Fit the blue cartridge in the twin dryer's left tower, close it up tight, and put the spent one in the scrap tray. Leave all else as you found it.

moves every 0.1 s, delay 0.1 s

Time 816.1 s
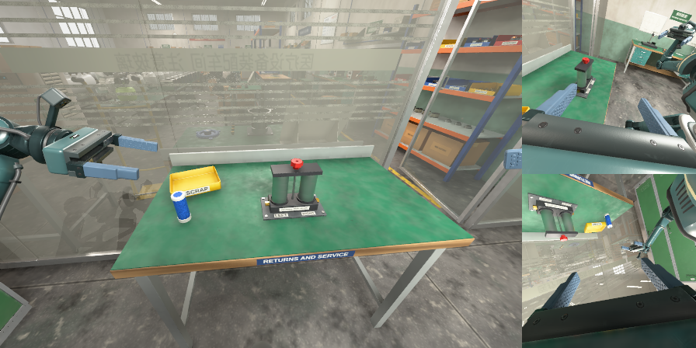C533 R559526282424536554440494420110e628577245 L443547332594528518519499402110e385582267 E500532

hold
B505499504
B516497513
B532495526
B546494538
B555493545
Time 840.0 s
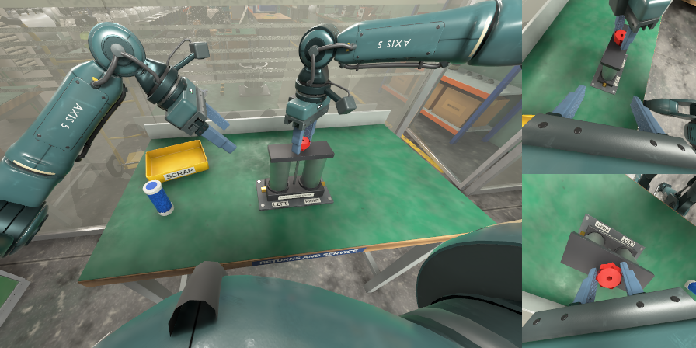C545 R525576345500600500442500419040e591511308 L482562336560578518528500404082e406562282 E486545

R500498502500442500500e498499500
R499498502500442500500
R499498501500442500500
R499497501500442500500e498498500
R499497501500441500500
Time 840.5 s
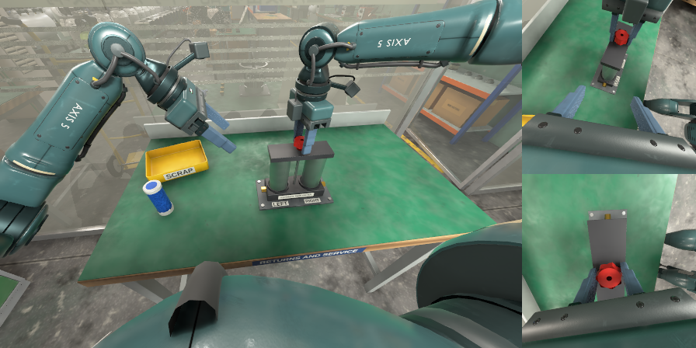C545 R525576345500600500540500408040e591511308 L482561336560578518528501404082e406562282 E486545

R499497500500441500500
R499497500500442500500e499498500
R499497500500442499500
R499497499500442499500
R500497499500442500500e499498500
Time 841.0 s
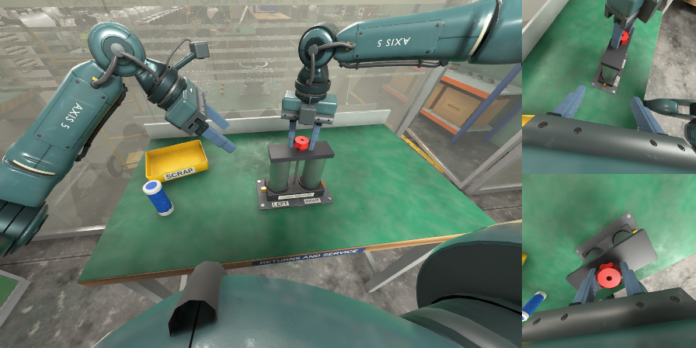C545 R525576345500600500599500488040e590511308 L482561336560578518528500404082e406562282 E486545

R500497499500456499500
R500497499500479499500
hold
hold
R500500499500500500500
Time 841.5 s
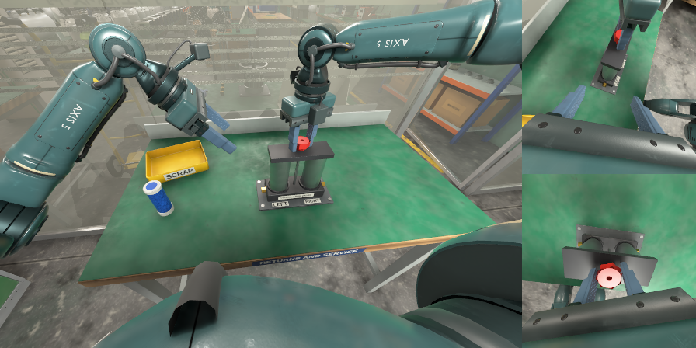C545 R525576345499600500589500546040e590511308 L482562336560578518528500404082e406562282 E486545

hold
hold
hold
R500500500
hold
hold
hold
R500500500500500500512
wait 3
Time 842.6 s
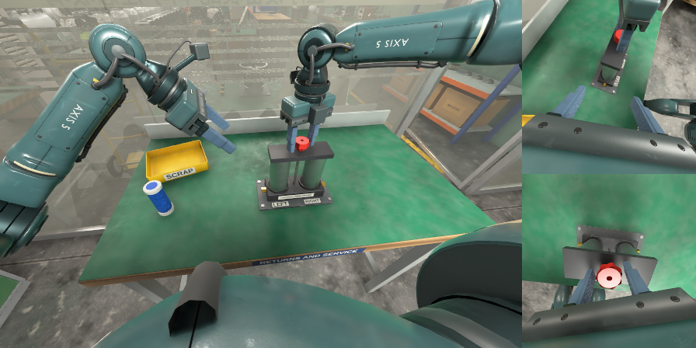C545 R525576345499600500589500546052e590511308 L482562336560578518528501404082e406562282 E486545

R500500500500501500500
R500499500500516499500
R501498500500538499500
R500497500500553500500
R500499499500557501500e498492497
R500500500500558500500
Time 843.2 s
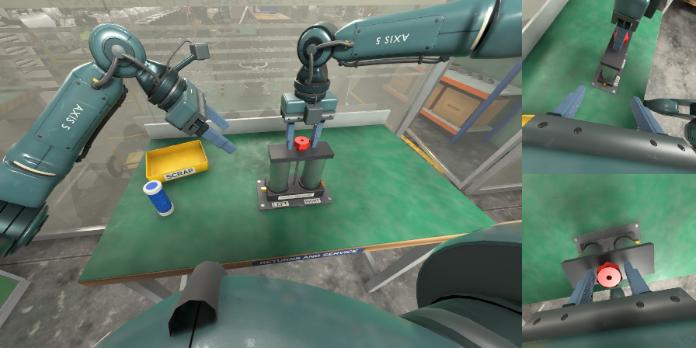C545 R525575345500600500600500503052e589508307 L482562336560578518528501404082e406562282 E486545

R501501500500558500500
R500500500500558500500e496490496
R500500499500558500500
R500500500500558500500
R500500500500558500500e496492497
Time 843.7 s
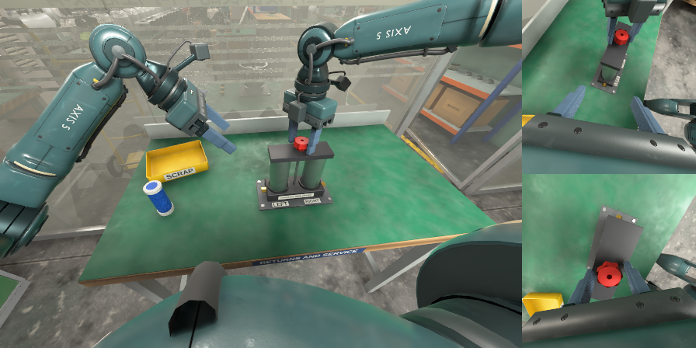C545 R525575345500600500553500415052e587503306 L482562336560578518528501404082e406562282 E486545

R500500500500558500500e500499499
R501500500500558500500e501500500
R501500500501558499500e501501500
R500500499501558499500e500500500
R500501499500558500500e501502500
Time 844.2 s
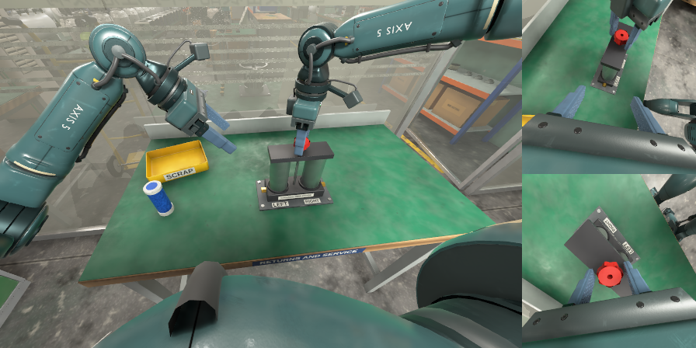C545 R525575345500600500446501416052e586501305 L482562336560578518528501404082e406562282 E486545

R500500499500558500500e500499500
R500500500500558500500e501501500
R499500500500558500500e500499500
R499501500500558500500e501501500
R499500500500558500500e498497499
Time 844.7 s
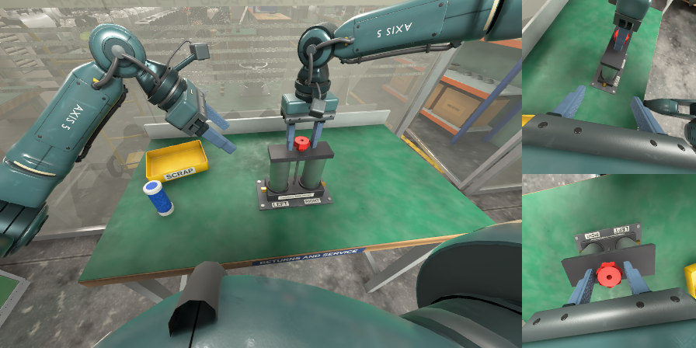C545 R525576345500600500400500505052e586501305 L482562336560578518528500404082e406562282 E486545

R500500499500558500500e500500500
R500500500500558500500e499498499
R500501500500557499500e500502501
R499500500500557499500e498499500
R499500500500558500500
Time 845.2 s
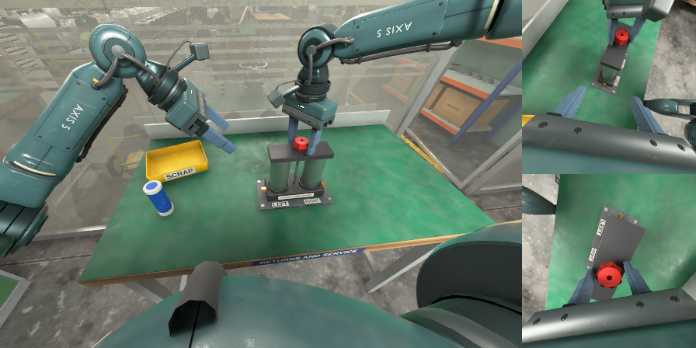C545 R525576345500600500452500588052e586501305 L482562336560578518528501404082e406562282 E486545

R499500500501558500500e493488495
R500500500500542500500
R500500500500519500500
hold
R500500500500500500477
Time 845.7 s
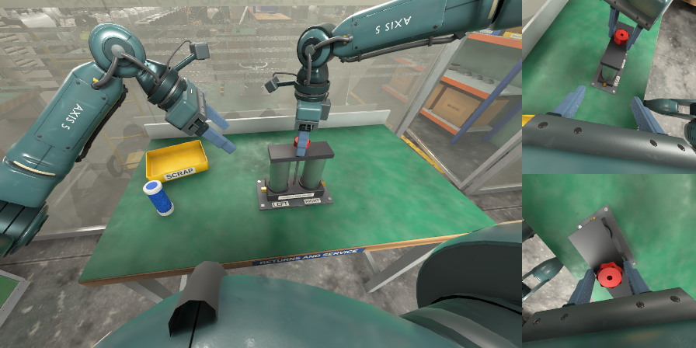C545 R525576345500600500519500598052e584497303 L482562336560578518528500404082e406562282 E486545

hold
hold
hold
R500500499500499500500
R500500499500483500500
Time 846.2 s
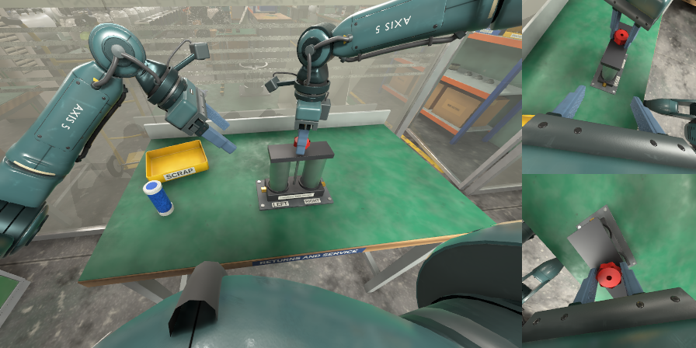C545 R525576345500600500519500598040e584497303 L482562336560578518528501404082e406562282 E486545

R500500499500461500500
R500500499500446500500e508513505
R501500499500442500500
R501500500500442500500e508513505
R501499500500442500500
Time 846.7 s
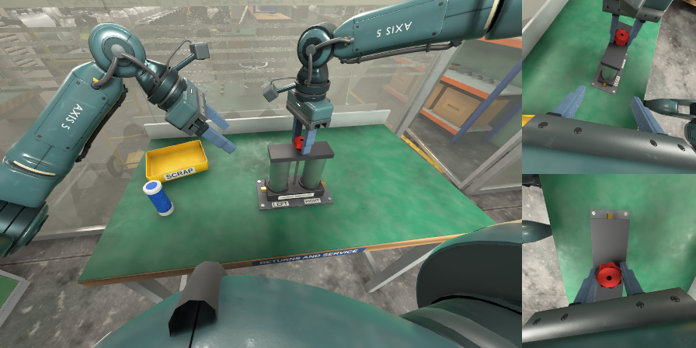C545 R525576345500600500446500584039e587503305 L482562336560578518528500404082e406562282 E486545

R501499500500442500500e506512504
R501499501500442500500
R501499501500442500500e505512504
R501499501500442500500
R501499501500442500500
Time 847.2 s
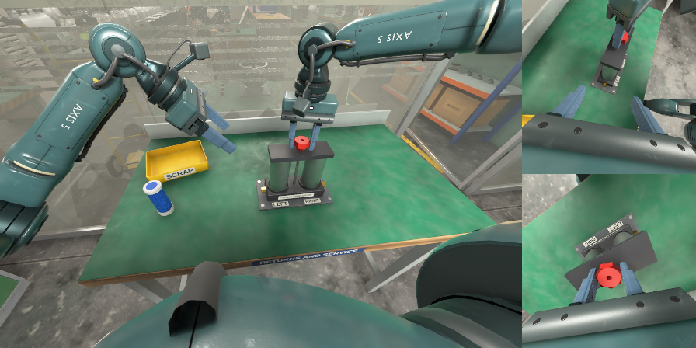C545 R525576345500600500400500496039e590508307 L482562336560578518528501404082e406562282 E486545

R501499502500442500500e503509503
R501499502500442500500
R501499502500442500500e500501501
R501498502500442500500
R500498502500442500500
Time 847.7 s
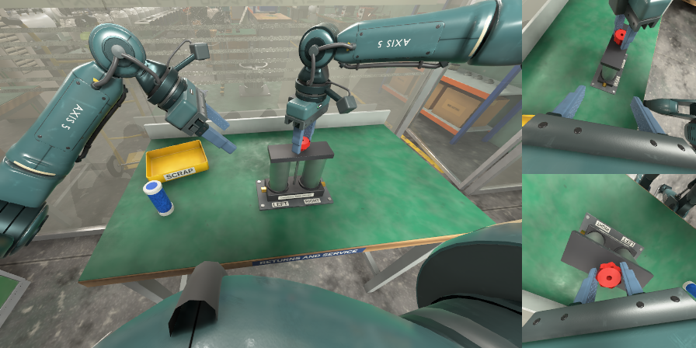C545 R525576345500600500452500412039e591511308 L482562336560578518528501404082e406562282 E486545

R500498502500442500500e498498500
R500498502500442500500
R500498501500442500500
R500498501500443500500e499499500
R500498501500443500500
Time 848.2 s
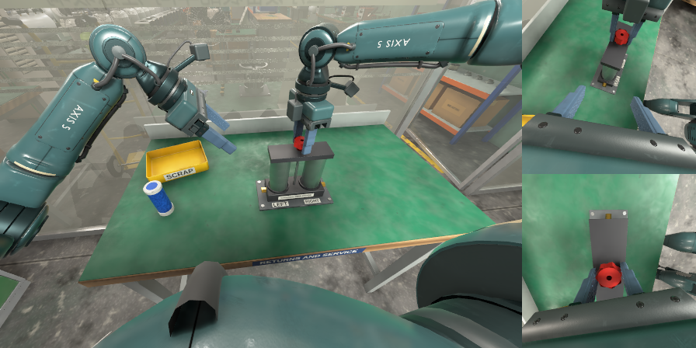C545 R525576345500600500552500414039e591511308 L482562336560578518528500404082e406562282 E486545

R500498501500442500500
R499498501500441500500e498498500
R500497500500442500500
R500497500500442500500e498497499
R500497500500443500500
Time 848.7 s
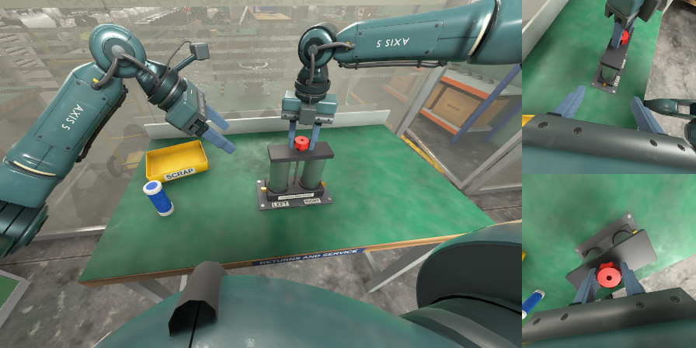C545 R525576345500600500600500500039e590511308 L482562336560578518528500404082e406562282 E486545

R500497500500458500500
R500497500500480500500
hold
hold
R500500500500500500500
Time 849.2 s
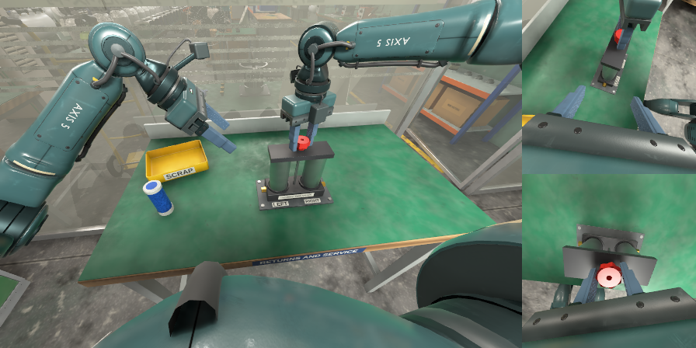C545 R525575345500600500588500547039e590511308 L482562336560578518528501404082e406562282 E486545

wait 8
R500500500500500500512
hold
hold
hold
R500500500500509500500
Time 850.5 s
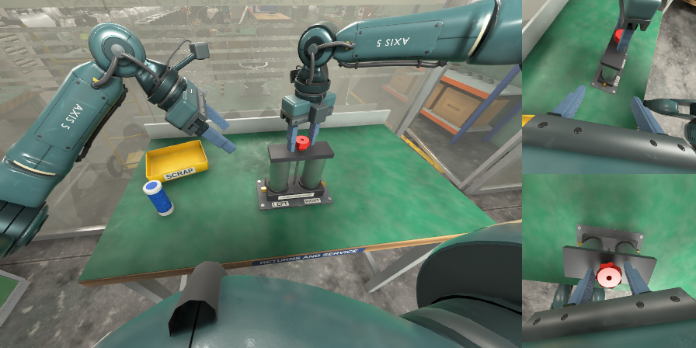C545 R525575345500600500588500547051e590511308 L482562336560578518528501404082e406562282 E486545

R500498500500530500500
R500498500500549500500
R500498500500557500500e496491497
R500500500500557500500
R500500500500558500500
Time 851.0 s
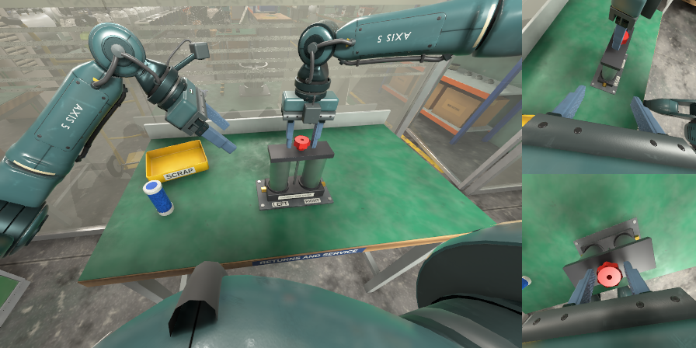C545 R525575345500600500600500490051e589508307 L482562336560578518528501404082e406562282 E486545

R500500500500558500500e496490497
R500500500500558500500
R500500500500558500500
R500500499500558500500e494490496
R500500499500557500500e499498499
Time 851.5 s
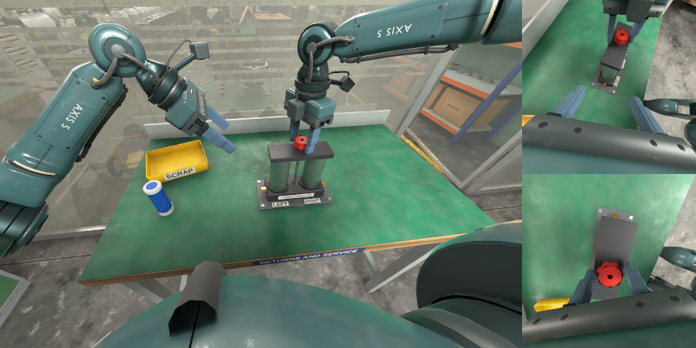C545 R525575345500600500532500405051e586501305 L482562336560578518528501404082e406562282 E486545

R501501500500558500500e500499500
R501500500500558500500e500499500
R500500499500558500500e499499499
R500500499500558500500e500501500
R500500500500558499500e500500500
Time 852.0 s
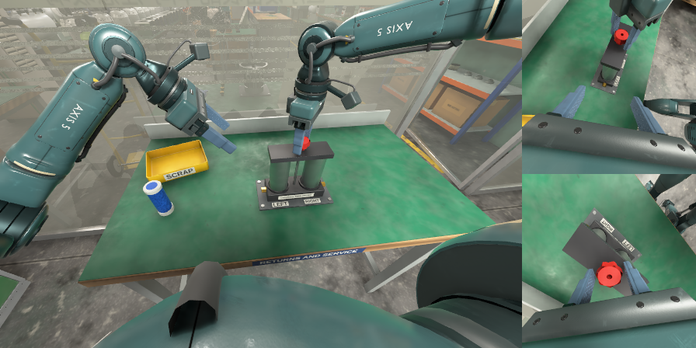C545 R525575345500600500444500417051e586501305 L482562336560578518528501404082e406562282 E486545

R500500500500558499500e500500501
R500500500501558500500e500500500
R500501500501558500500e501501500
R500501499500558500500e500500500
R499500499500558500500e500500500
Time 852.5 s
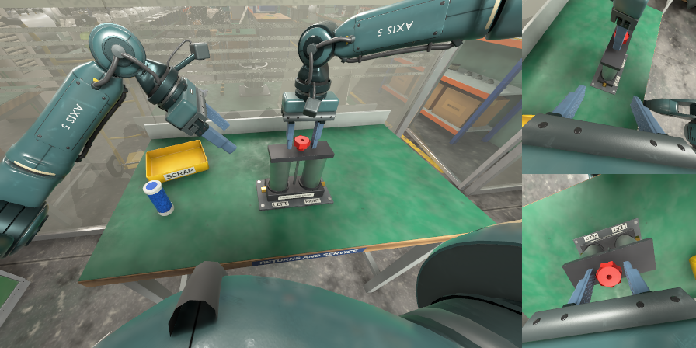C545 R525575345500600500400500506051e586501305 L482562336560578518528501404082e406562282 E486545

R499500500500558500500e499500500
R499500500500558500500e500501501
R500500500500558500500e499499500
R500500500500558500500
R499500500500558500500e493491497
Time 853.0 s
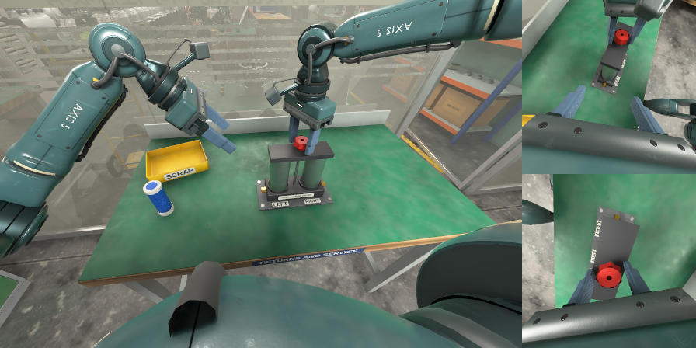C545 R525575345500600500464500593051e585500304 L482562336560578518528501404082e406562282 E486545

R499500501500549500500
R500501500500528500500
hold
hold
R500500500500500500477
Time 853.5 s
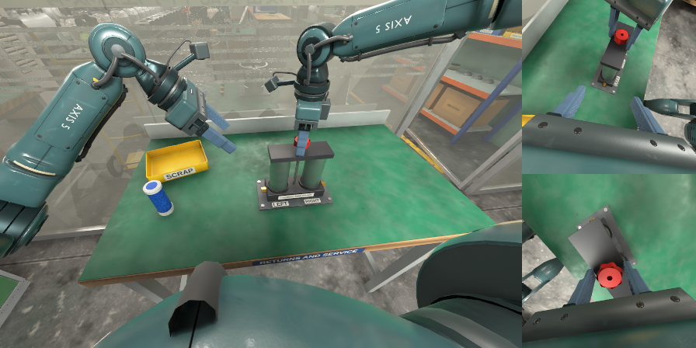C545 R525575345500600500520500598051e584498303 L482562336560578518528501404082e406562282 E486545

hold
hold
hold
hold
hold
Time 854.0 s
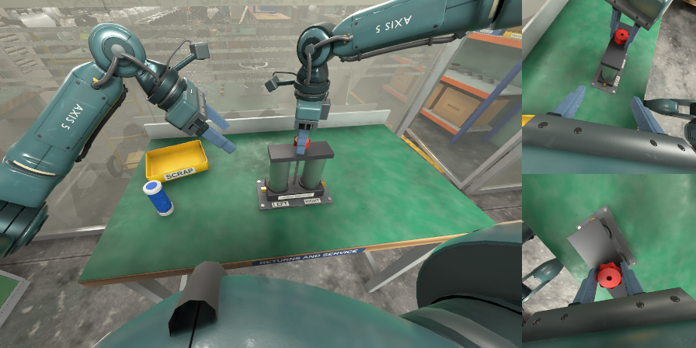C545 R525575345500600501520500598040e584498303 L482562336560578518528500404082e406562282 E486545

R500500499499491500500
R500500499499470500500
R501499499500451500500e508512505
R501499499500443500500
R501499500500442500500e508514505
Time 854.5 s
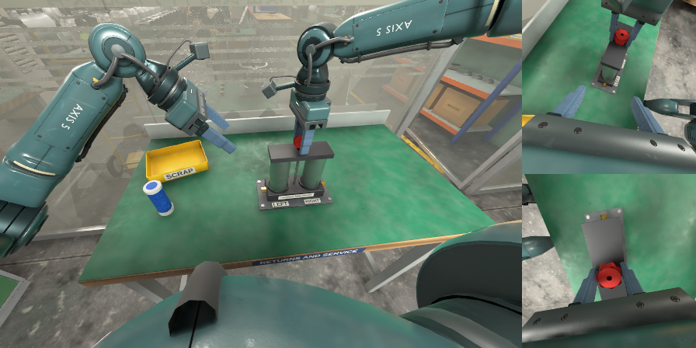C545 R525576345500600500472500596040e585500304 L482562336560578518528500404082e406562282 E486545

R501499500500442500500
R501499500500442500500e506512504
R502499501500442499500
R502499501500442500500e505512504
R502499501500442500500
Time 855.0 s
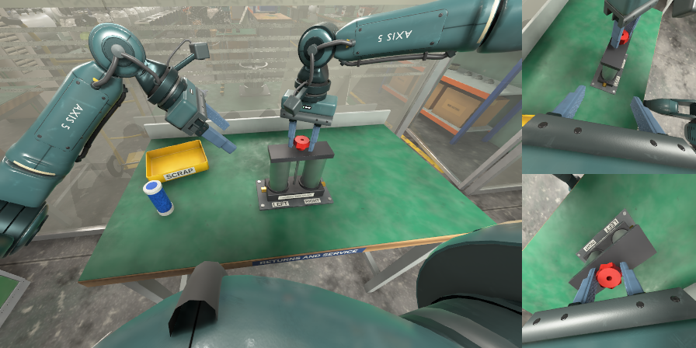C545 R525575345500600500401500515040e589507307 L482562336560578518528501404082e406562282 E486545

R501498502500442499500
R501498502500442499500e503509503
R501498502500442500500
R501498502500442500500e500500500
R500498502500442500500
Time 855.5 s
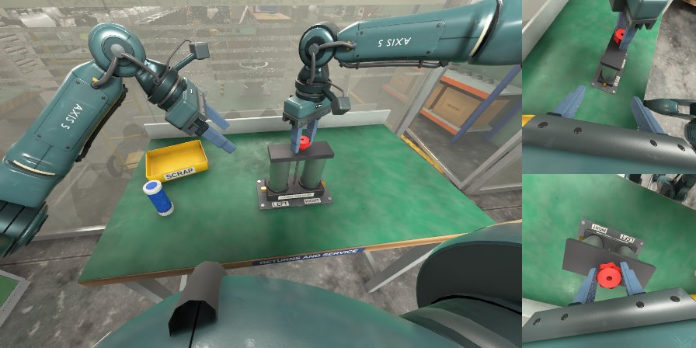C545 R525575345500600500429500429040e591511308 L482562336560578518528500404082e406562282 E486545

R500498502500442500500
R500498502500442500500e499499500
R500498502500442500500
R499498502500442500500
R499497501500442500500e498498500
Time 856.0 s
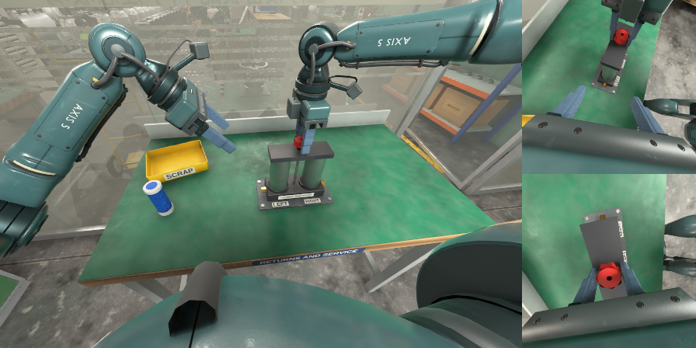C545 R525575345500600500524500403040e591511308 L482562336560578518528501404082e406562282 E486545

R499497501500442500500
R499497501500442500500
R499497500499442500500e498498500
R499497500499442500500
R499497500500441500500
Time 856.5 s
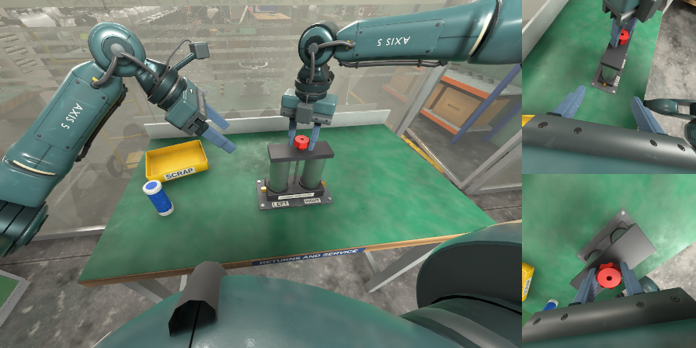C545 R525574345500600500598500481040e590511308 L482561336560578518528500404082e406562282 E486545

R500499499500442500500e499498500
R500501499500451500500
R500500499500472500500
R500500500
hold
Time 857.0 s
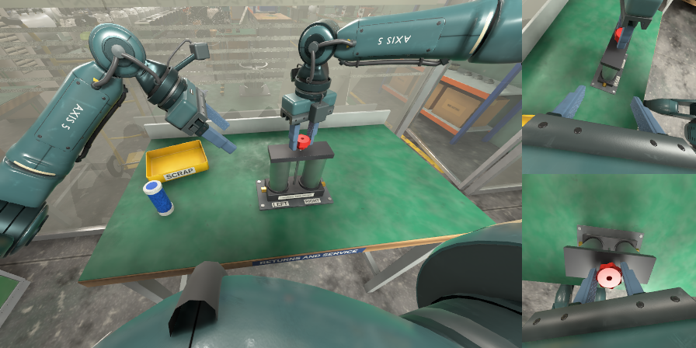C545 R525574345500600500589500546040e591511308 L482562336560578518528501404082e406562282 E486545

R500500500500500499500
hold
R500500500500500500500
R501495500 L505501501
R502485500 L518503504500502499500
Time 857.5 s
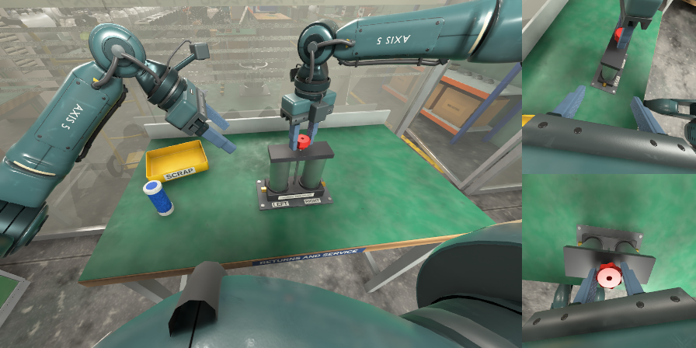C545 R525574345500600500589500546040e590511308 L482562336560578518528501404082e406562282 E486545

R507478501502500500500 L533506507500505498500
R518481502507500500500 L545508510500507498500
R530487504511500499500 L551510512500507498500
R540492506514500499500 L553510512501507498500
R545494507516500499500e541514472 L548509511501506498500
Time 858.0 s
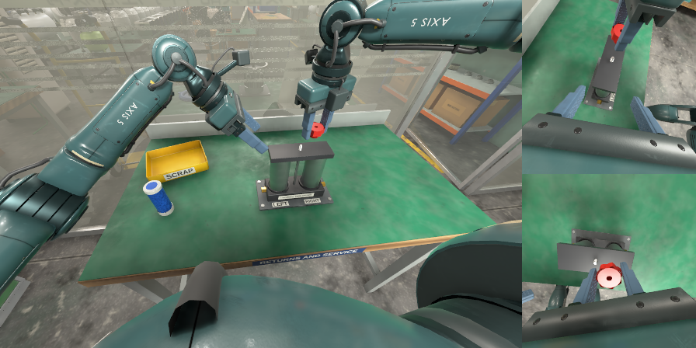C545 R534566346500599512589494546040e597508303 L502566341564576511518499402082e418561288 E486545

R548495507518500499500e542521469 L539507509501505498500
R548494507518501498500e540525467 L526505506500504499500
R548494506518501498500 L512503503500502499500
R548494506517501498500
R547494506517500499500
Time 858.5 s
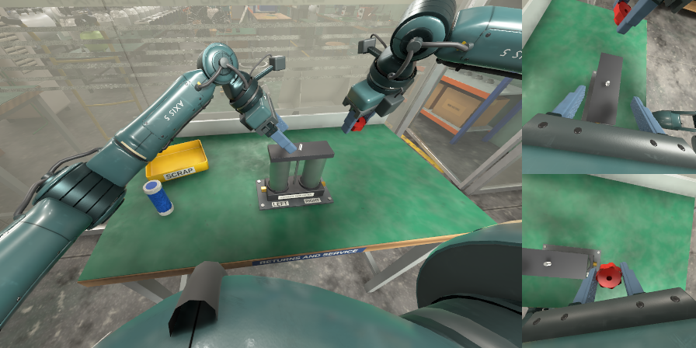C545 R558563350502591542589479541040e617519286 L517568344566574507511499401082e432560292 E486545

R542495505515500499500
R533496504512500499500
R522497503508501499500
hold
hold
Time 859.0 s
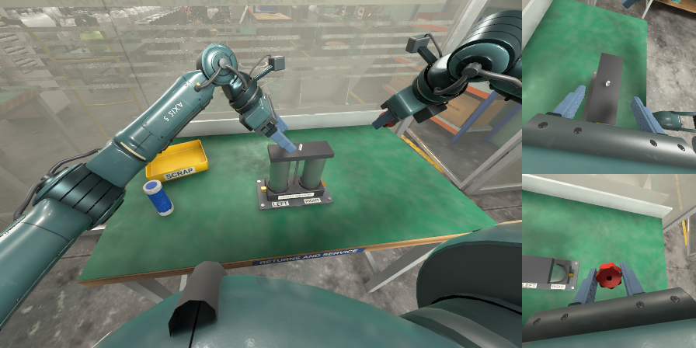C545 R575560353503579561588470536040e628538271 L516568344567574507511500401082e432560292 E486545

R500500500
hold
L502502500500500500494
L508509502
L513516503500499500500
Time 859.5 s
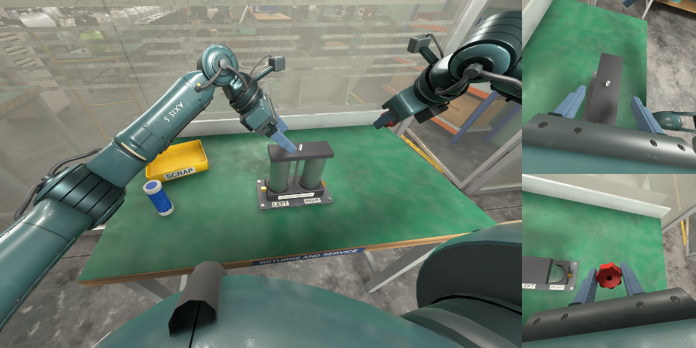C545 R575560353503579561588470535040e628538271 L517569344567574507511500401076e432560292 E486545

L517522504
L518522503
L515518503500499500500
L510512502
hold
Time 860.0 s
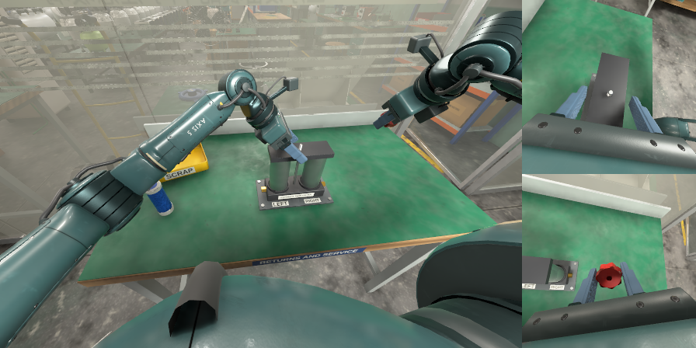C545 R575560353503579561588470535040e628538271 L525579346566574508513499401076e438563292 E486545

hold
L500500500501500500470
L500500500
hold
hold
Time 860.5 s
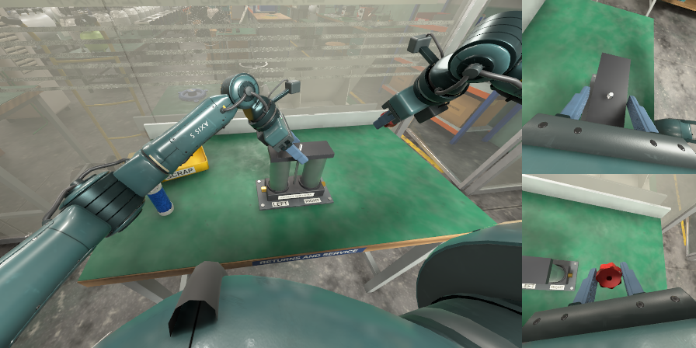C545 R575560353503579561588470536040e628538271 L526579346566574509513500401063e439564292 E486545

hold
hold
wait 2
L500485500
L500471499
L503465493
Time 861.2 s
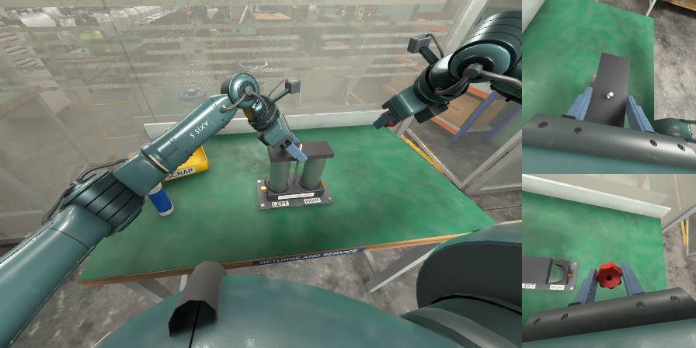C545 R575560353503579561588470536040e628538271 L525578346566574509513500401058e439563292 E486545

L506474483
L510487469e497506498
L514499457
L516510450
L516518450
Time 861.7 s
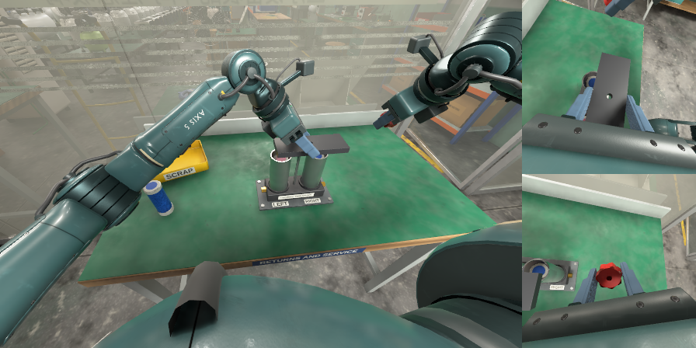C545 R575561353503579561588470536040e628538271 L531569332566574509513501401058e437564292 E486545

L513530458
L510543469
L505552484
L502555494
L500556499e496530483
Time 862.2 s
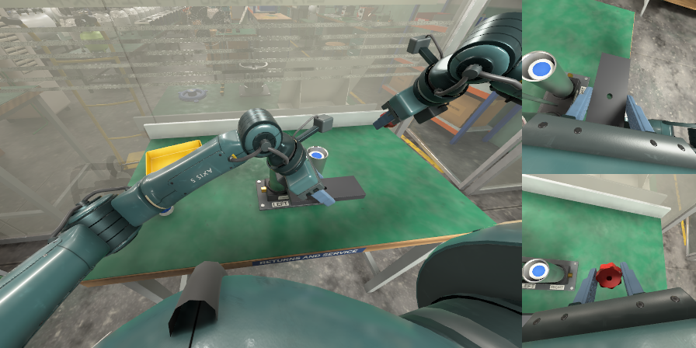C545 R575561353503579561588470536040e628538271 L536590316566574509513500401058e434578286 E486545

L500556500
L500549500
L499539500
L499527500
L499518500
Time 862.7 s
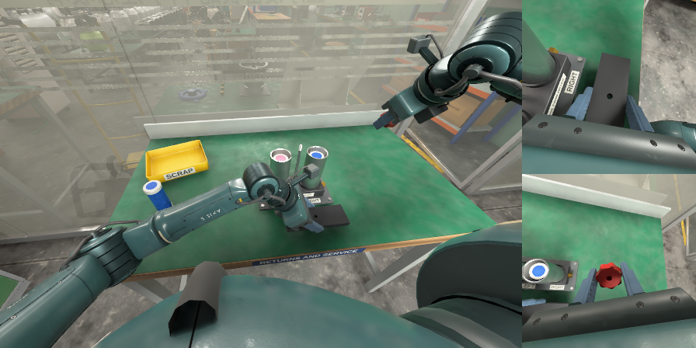C545 R575561353503579561588470536040e628538271 L536615316566574509513500401058e433588279 E486545

L500508500
hold
hold
L500499500
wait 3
L500500500500500500522
hold
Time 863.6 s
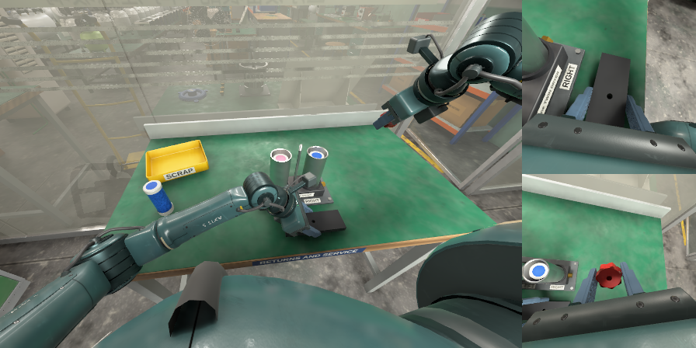C545 R575561353503579561588470536040e628538271 L536618316566574509513500401058e433589278 E486545

hold
hold
hold
hold
L500499500
L499489500
